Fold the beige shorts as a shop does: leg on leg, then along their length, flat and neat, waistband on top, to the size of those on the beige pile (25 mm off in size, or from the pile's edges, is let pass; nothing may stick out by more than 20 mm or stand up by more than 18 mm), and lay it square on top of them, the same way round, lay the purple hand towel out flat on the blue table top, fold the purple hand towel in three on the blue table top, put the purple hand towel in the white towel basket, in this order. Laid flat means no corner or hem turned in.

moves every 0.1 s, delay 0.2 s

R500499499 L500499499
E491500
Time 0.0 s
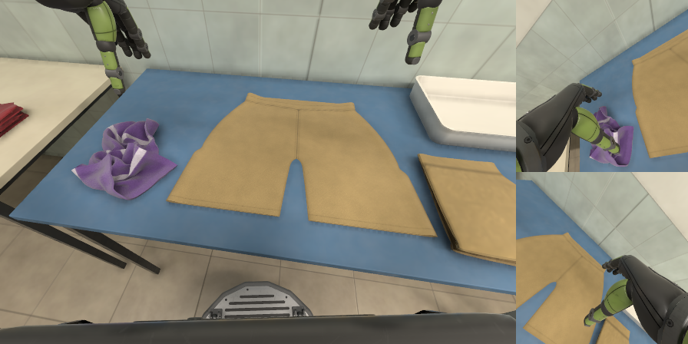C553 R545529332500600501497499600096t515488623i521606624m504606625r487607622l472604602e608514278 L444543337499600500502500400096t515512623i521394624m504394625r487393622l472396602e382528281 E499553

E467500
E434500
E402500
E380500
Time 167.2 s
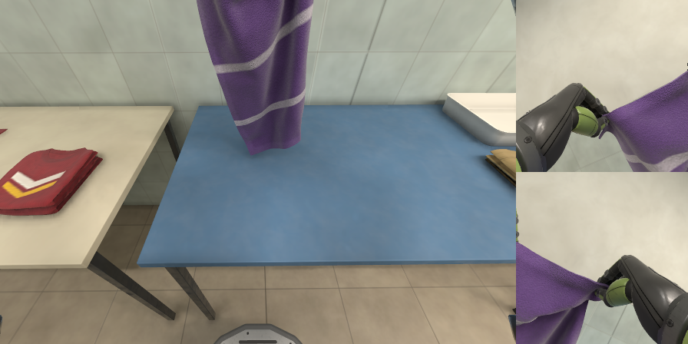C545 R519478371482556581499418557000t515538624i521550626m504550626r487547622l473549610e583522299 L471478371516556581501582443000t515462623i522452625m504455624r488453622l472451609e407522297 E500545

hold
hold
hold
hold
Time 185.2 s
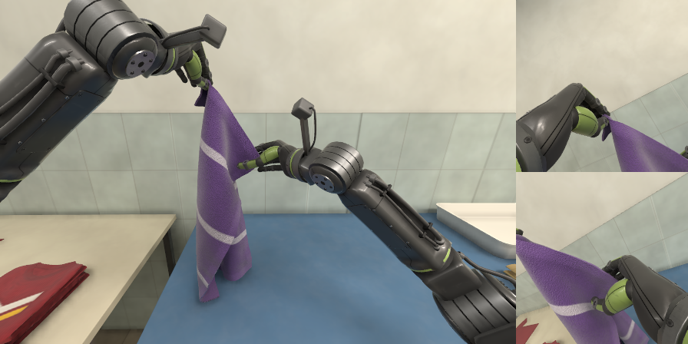C518 R491531368411531533529483594038t515520624i521574625m504573626r487573622l472576610e579572304 L471489368517556581500582443000t515462623i522453625m504455624r488453622l472451609e407533295 E500518

hold
hold
hold
hold
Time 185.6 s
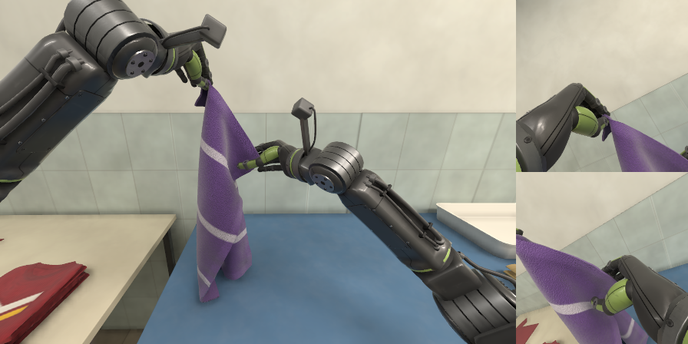C518 R491531368411531533529483594038t515520624i521574625m504573626r487573622l472576610e579572304 L471489368517556581500582443000t515462623i522453625m504455624r488453622l472451609e407533295 E500518

hold
hold
hold
Rt500505500i500496500m500494499r500495500l500496500
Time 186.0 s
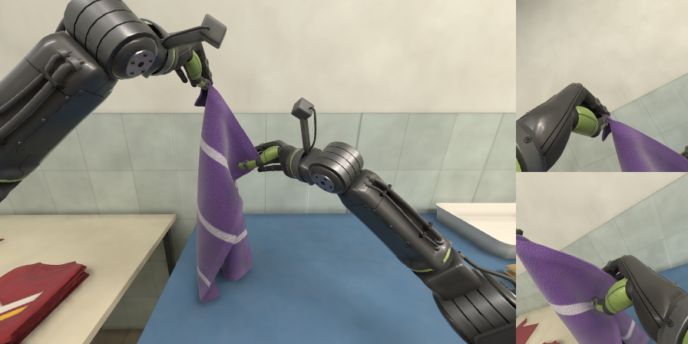C518 R491531368411531533529483594038t515520624i521574625m504573626r487573622l472576610e579572304 L471489368517556581500582443000t515462623i522453625m504455624r488453622l472451609e407533295 E500518

R501498498
R503498498m500495500r500495500l500496500
R504498498t500504500i500496500m500496500r500494500l500495500
R505498499m500496500r500495500l501495500
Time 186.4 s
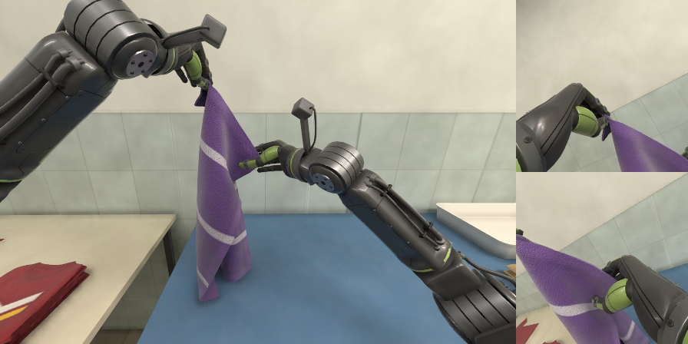C518 R491531368411531533529483594029t515525624i521570625m504567625r487568622l472572610e579572304 L471489368517556581500582443000t515462623i522453625m504455624r488453622l472451609e407533295 E500518

R506498499t500504500i500496500m500495500r500494500l501494500
R506498499t500504500i500496500m500496500r500494500l500494500
R506498499t500504500m500495500r500494500l500494500
Rt500504500i500496500m500495500r500494500l500494500
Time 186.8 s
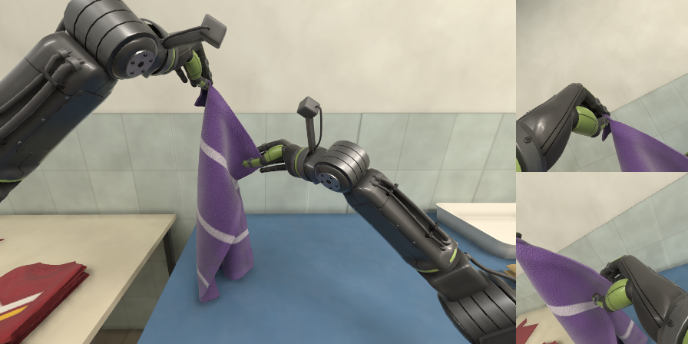C518 R493531368411531533529483594020t515529624i521565625m504562625r487561622l473565610e580572304 L471489368517556581500582443000t515462623i522453625m504455624r488453622l472451609e407533295 E500518

R502499499t500504500i500496500m500495500r500494500l500494500
Rt500504500i500496500m500495500r500494500l500494499
Rt500504500i500496500m500495500r500494500l500494499
Rt500504500i500496500m500495500r500494500l500494500
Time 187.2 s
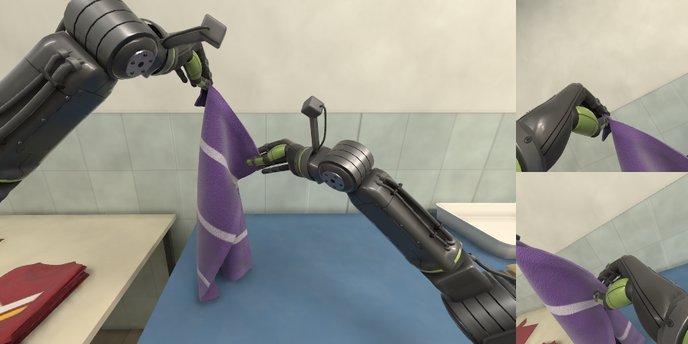C518 R495531368411531533529483594009t515534624i521561625m504556625r487554622l472557609e581572303 L471489368517556581500582443000t515462623i522453625m504455624r488453622l472451609e407533295 E500518

Rt499504500i500496500m500495500r500495500
Rt499505500i500496500m500495500l500495500
Rt500505500i500496500m500495500
Rt500506500i500496500
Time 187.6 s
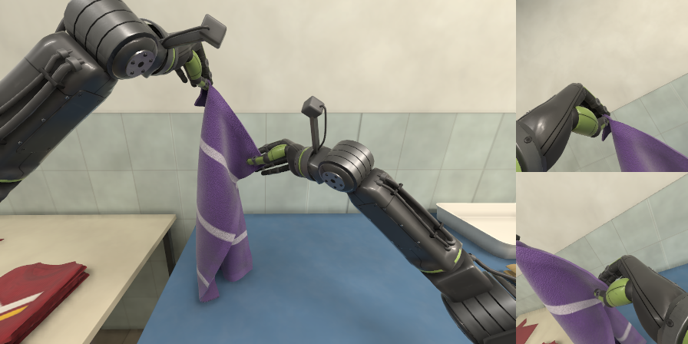C518 R494531368411531533529483594001t515537625i521556625m504551626r487547622l472551609e581572303 L471489368517556581500582443000t515462623i522453625m504455624r488453622l472451609e407533295 E500518

Rt500508499i500495500
Rt500505499i500495500
Rt500504499i500494499
Rt501512496i499494498m501494497
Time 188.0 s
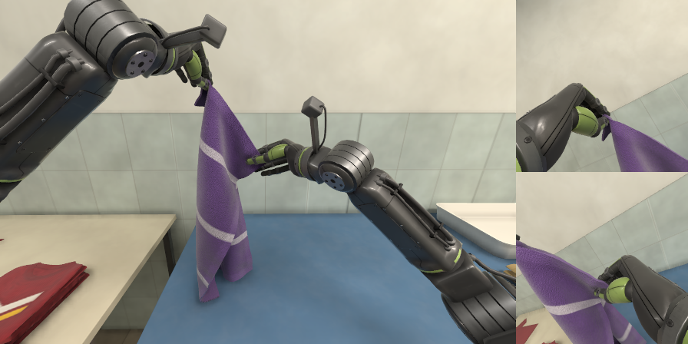C518 R494531368411531533529483594000t515538626i522553626m503551627r487547622l472549609e581572303 L471489368517556581500582443000t515462623i522453625m504455624r488453622l472451609e407533295 E500518

Rt503529488i498486494m501490495
Rt505542478i497479489m502486492
R501498499t506546474i498476488m502485492
R502498499500500499500m503486492
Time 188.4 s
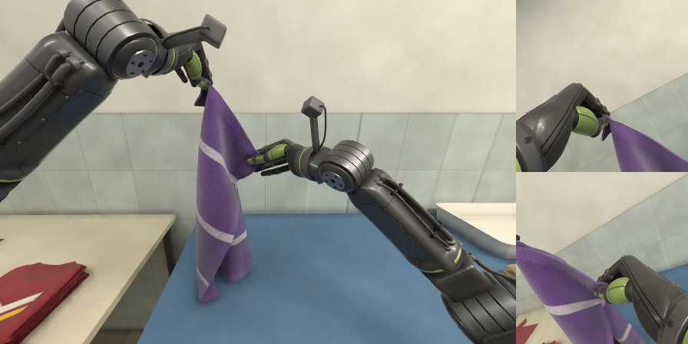C518 R494531368411531533529483594000t515540625i521552626m502549627r487547622l472549609e581572303 L471489368517556581500582443000t515462623i522453625m504455624r488453622l472451609e407533295 E500518

R505496499501501497500
R507494499502502495500
R509492498502503493500
R511490498502504492500
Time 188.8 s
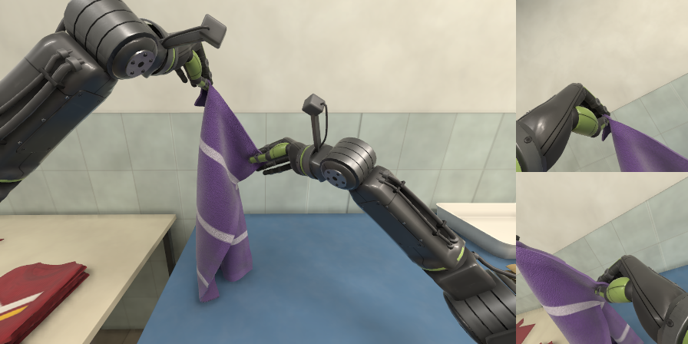C518 R496529368413535535530480593000t515541625i521553626m503549627r487547622l472549609e582570303 L471489368517556581500582443000t515462623i522453625m504455624r488453622l472451609e407533295 E500518

R514488498503504490500
R516485498504504488500
R516483498505505486500
R515482498505505486500
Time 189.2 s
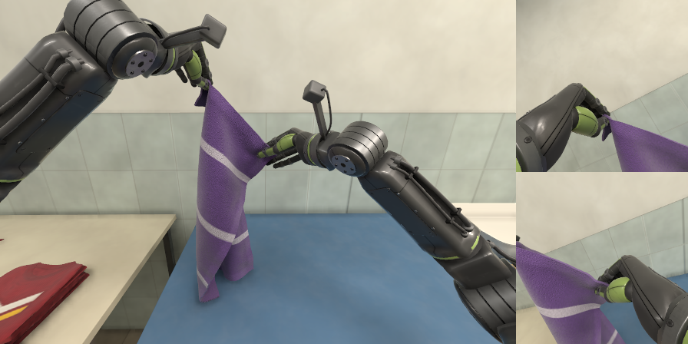C518 R503525368421545542532472591000t515541625i521553626m503549627r487547622l472549609e584563302 L471489368517556581500582443000t515462623i522453625m504455624r488453622l472451609e407533295 E500518

R514481498506504487500
R514481499506504487500
R513480499506504487500e503476495
R511479498506504487500e502477495
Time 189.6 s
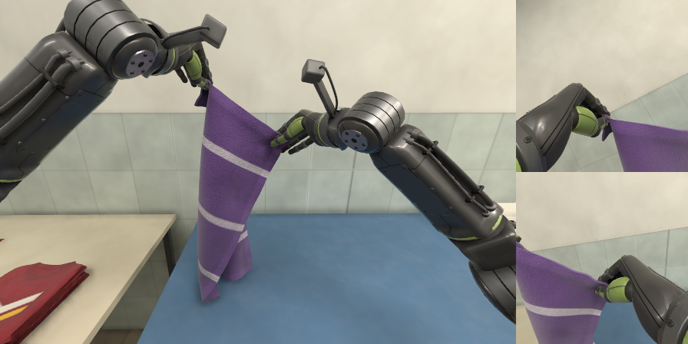C518 R509518368435557551530458586000t515542625i521553626m503549627r487547622l472549609e586554301 L471489368517556581500582443000t516462623i522453625m504455624r488453622l472451609e407533295 E500518

R511479497506504486500
R509479498506503486500
R508478498506503487500
R507477498507502487500
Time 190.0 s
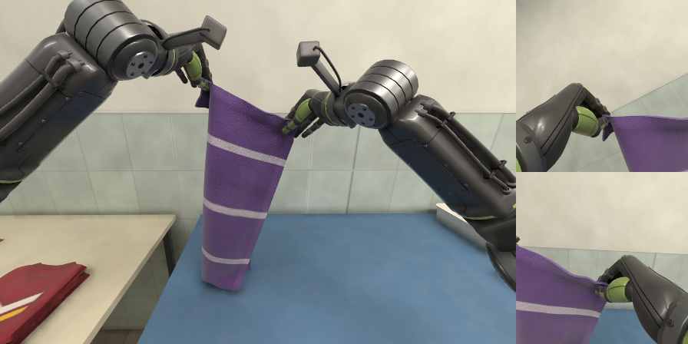C518 R515510368451564559525445580000t515542625i521553626m503549627r487547622l472549609e586545299 L471489368517556581500582443000t516462623i522453625m504455624r488453622l472451609e407533295 E500518

R506477498507502487500
R505477498507502487500
R504477498507502487500
R503479498506501488500
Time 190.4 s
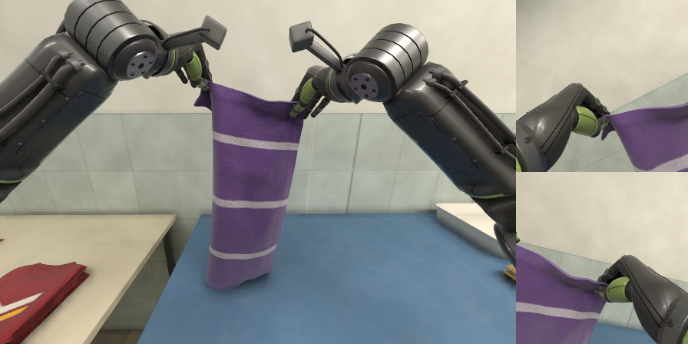C518 R518500368466566567515433573000t515542625i521553626m503550627r487547622l472549609e584537297 L471489368516556581500582443000t516462623i522453625m504455624r488453622l472451609e407533295 E500518

R502481498505500490500
R501484498505500492500
R500487498504500493500
R500489499503500494500
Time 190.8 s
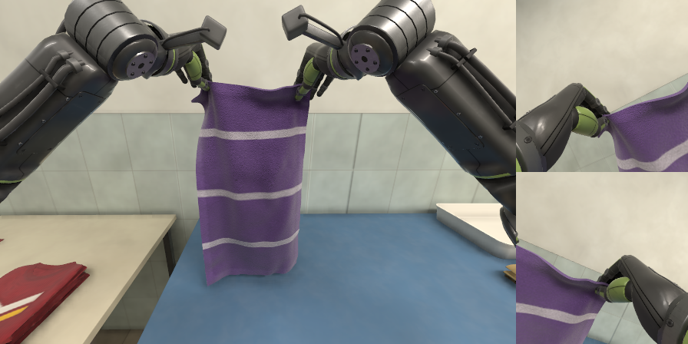C518 R520492368477565573504426567000t515542625i521553626m503550627r487547622l472549609e582532296 L471489368517556581500582443000t516462623i522453625m504455624r488453622l472451609e407533295 E500518

R500492499503500496500
R500495499502500498500
R500497499501500499500
hold
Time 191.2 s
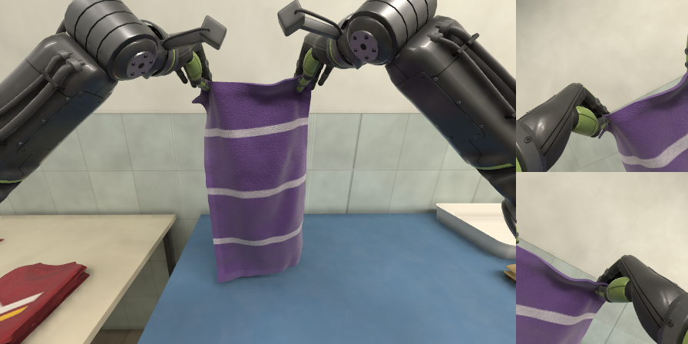C518 R520489368482563575500424564000t515542625i521553626m503550627r487547622l472549609e581530296 L471489368517556581500582443000t516462623i522453625m504455624r488453622l472451609e407533295 E500518

hold
hold
hold
hold
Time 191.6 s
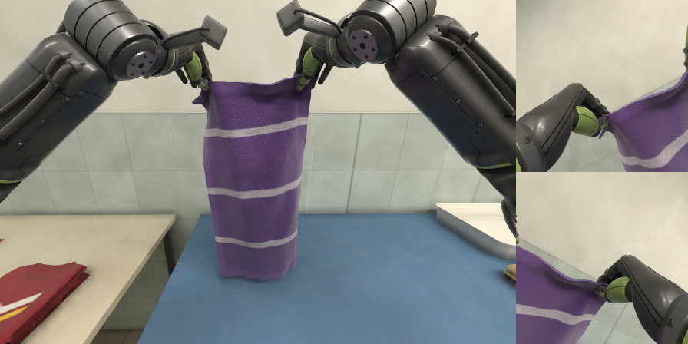C518 R520489368482563575499423564000t515542625i521553626m503550627r487547622l472549609e581530296 L471489368517556581500582443000t516462623i522453625m504455624r488453622l472451609e407533295 E500518

hold
hold
hold
hold
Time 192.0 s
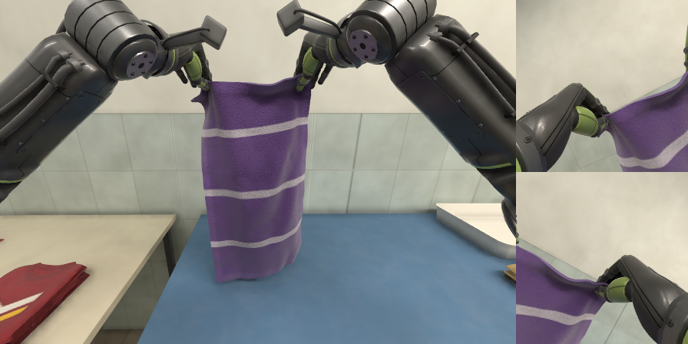C518 R520489368482563575499423564000t515542625i521553626m503550627r487547622l472549609e581530296 L471489368517556581500582443000t516462623i522453625m504455624r488453622l472451609e407533295 E500518

hold
hold
hold
hold
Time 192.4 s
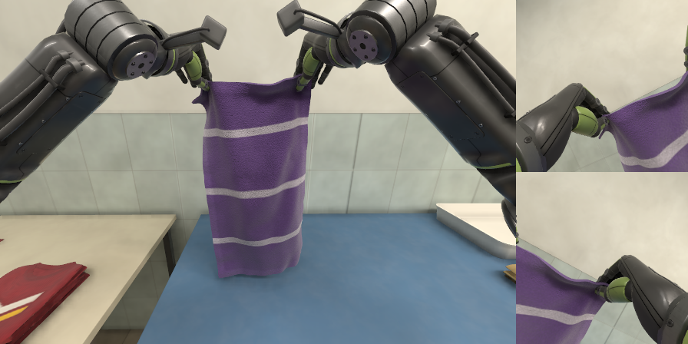C518 R520489368482563575499423564000t515542625i521553626m503550627r487547622l472549609e581530296 L471489368517556581500582443000t516462623i522453625m504455624r488453622l472451609e407533295 E500518

hold
hold
hold
hold
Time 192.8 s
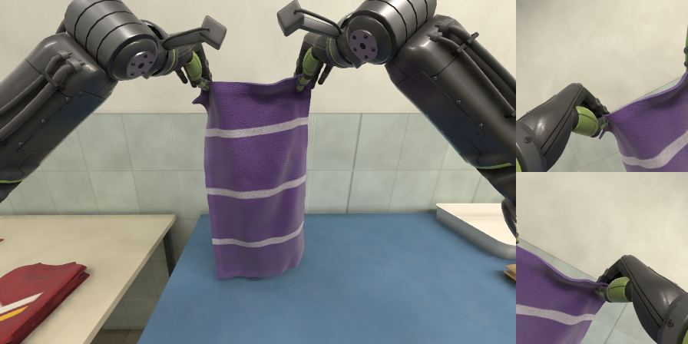C518 R520489368482563575499423564000t515542625i521553626m503550627r487547622l472549609e581530296 L471489368517556581500582443000t516462623i522453625m504455624r488453622l472451609e407533295 E500518

hold
hold
hold
hold
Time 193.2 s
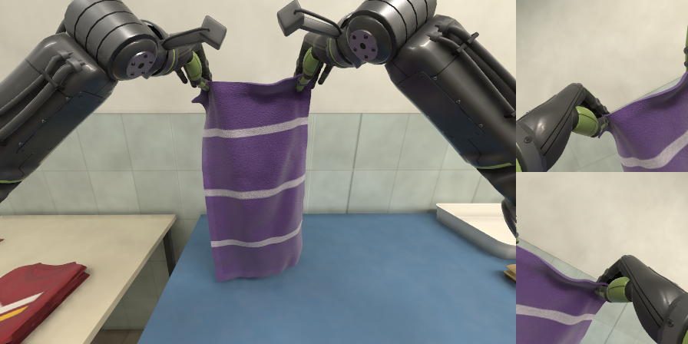C518 R520489368482563575499423564000t515542625i521553626m503550627r487547622l472549609e581530296 L471489368517556581500582443000t516462623i522453625m504455624r488453622l472451609e407533295 E500518

hold
hold
hold
hold
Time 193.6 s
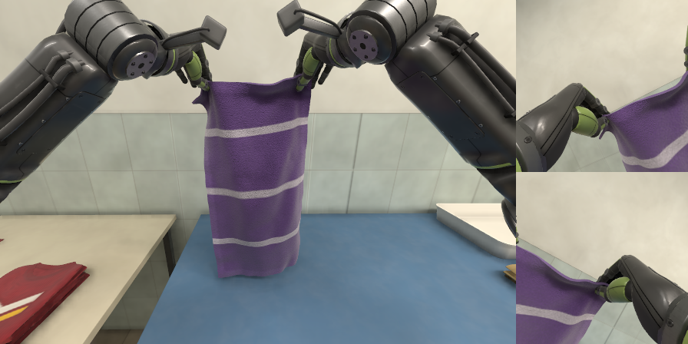C518 R520489368482563575499423564000t515542625i521553626m503550627r487547622l472549609e581530296 L471489368517556581500582443000t516462623i522453625m504455624r488453622l472451609e407533295 E500518

hold
hold
hold
hold
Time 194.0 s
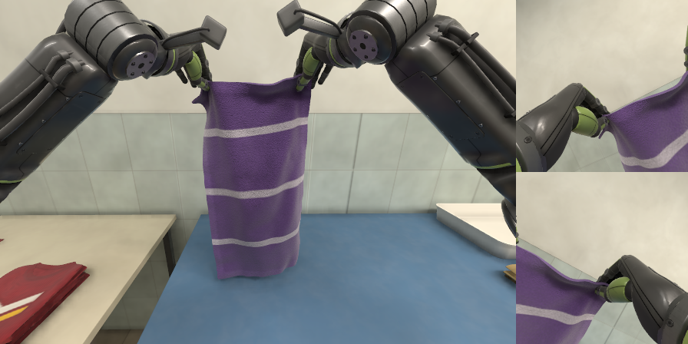C518 R520489368482563575499423564000t515542625i521553626m503550627r487547622l472549609e581530296 L471489368517556581500582443000t516462623i522453625m504455624r488453622l472451609e407533295 E500518

hold
hold
hold
hold
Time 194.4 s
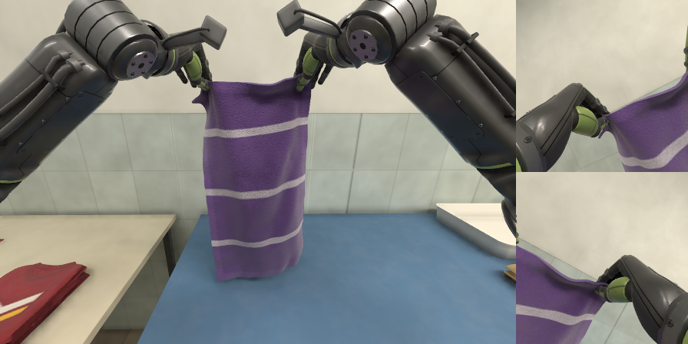C518 R520489368482563575499423564000t515542625i521553626m503550627r487547622l472549609e581530296 L471489368517556581500582443000t516462623i522453625m504455624r488453622l472451609e407533295 E500518

hold
hold
hold
hold
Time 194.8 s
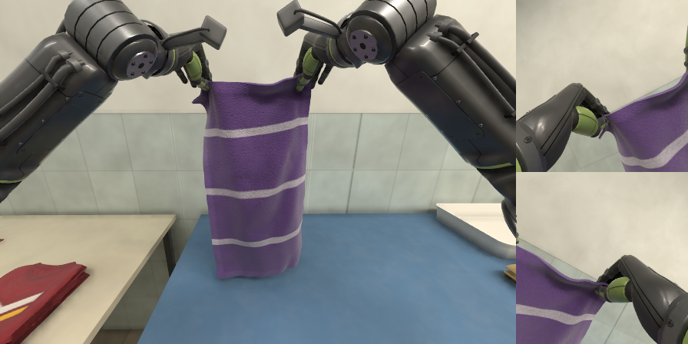C518 R520489368482563575499423564000t515542625i521553626m503550627r487547622l472549609e581530296 L471489368517556581500582443000t516462623i522453625m504455624r488453622l472451609e407533295 E500518

hold
hold
B501498500
B504492500
B509482500
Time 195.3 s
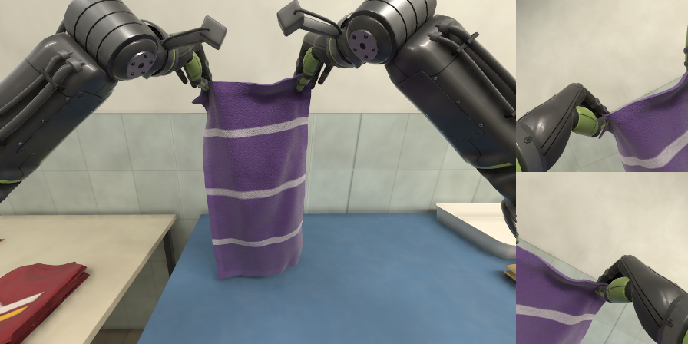C518 R520489368482563575499423564000t515542625i521553626m503550627r487547622l472549609e581530296 L471489368517556581500582443000t516462623i522453625m504455624r488453622l472451609e407533295 E500518

B515471500
B520461500
B524453501
B527448501
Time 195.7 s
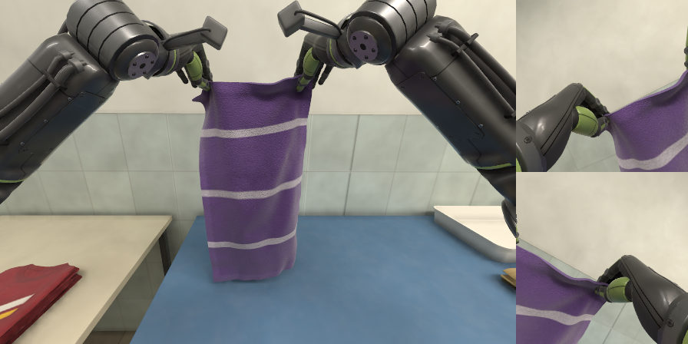C518 R520489369482563575499423564000t515542625i521553626m503550627r487547622l472549609e585530298 L472489368517556581501582443000t516462623i522453625m504455624r488453622l472451609e412533297 E500518

R499498498 B528444501
B529443500
B529444500
B527447500
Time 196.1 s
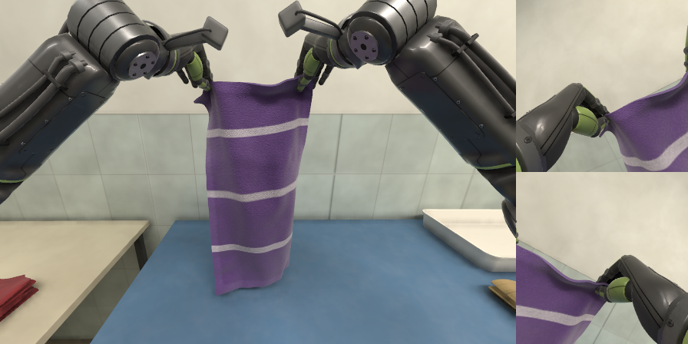C518 R520489369482563575499423564000t515542625i521553626m503550627r487547622l472549609e584530297 L471489368517556581500582443000t516462623i522453625m504455624r488453622l472451609e410533297 E500518

B524452501
B521459501
B517468500
B512477500
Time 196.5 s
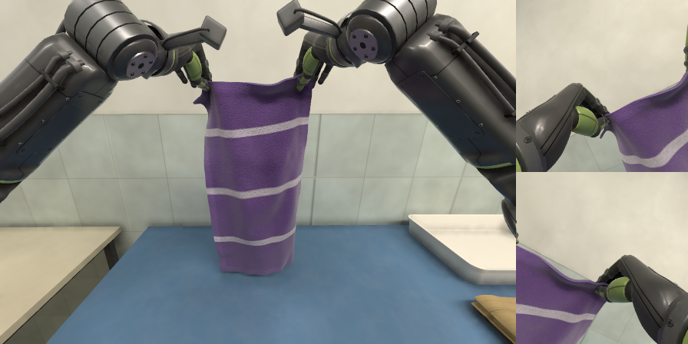C518 R520489368482563575500423564000t515542625i521553626m503550627r487547622l472549609e582530296 L471489368516557581500582443000t516462623i522453625m504455624r488453622l472451609e408533296 E500518

B506488500
hold
hold
hold
